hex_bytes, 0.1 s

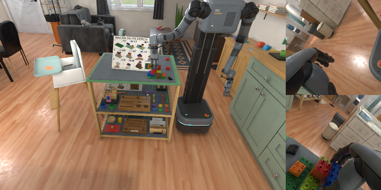R 121 612 1271, 2 100 0, -5 0 -100, 57, tips 17 9 123, 27 83 124, 6 83 124, -14 43 56. L 905 980 1413, 14 97 -20, 53 10 84, 96, tips 17 13 122, 29 -106 123, 6 -107 125, -18 -107 121. Base. Camera 1520, 1 59 81, 100 -2 0

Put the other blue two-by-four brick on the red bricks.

8008008007FA7D68008DC800800800800800800800800800800800800800800800800800800000800800800800800800800800800800800800800800800
